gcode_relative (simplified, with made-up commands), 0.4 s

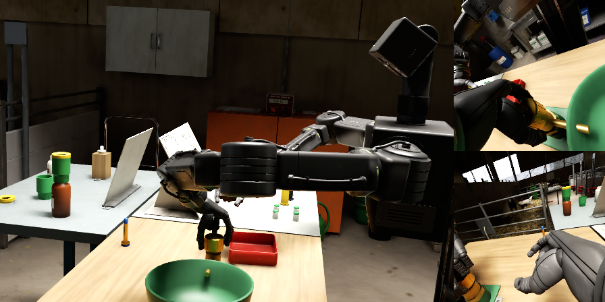R 480 -53 961, 4 82 -58, 100 -5 0, 27, tips 12 12 104, 12 66 105, 5 36 62, -8 33 56, -18 33 50. L 454 130 913, 0 -1 -100, 62 78 -1, 52, tips 13 -7 105, 20 -72 105, 5 -72 105, -9 -34 55, -18 -33 50. Base. Camera 122 1198 1339, 28 -94 -18, -95 -29 6

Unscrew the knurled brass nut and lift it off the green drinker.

T1 G91 G1 X0.1 Y-0.9 Z-0.1 A0.0 B0.0 C0.0 S26.8
T2 G91 G1 X0.4 Y-0.4 Z0.6 A-0.1 B0.1 C-21.7 S42.3
T2 M100 (thumb) -0.4 -3.6 0.0
T2 M100 (index) 0.0 6.9 0.0
T2 M100 (middle) 0.0 6.9 0.1
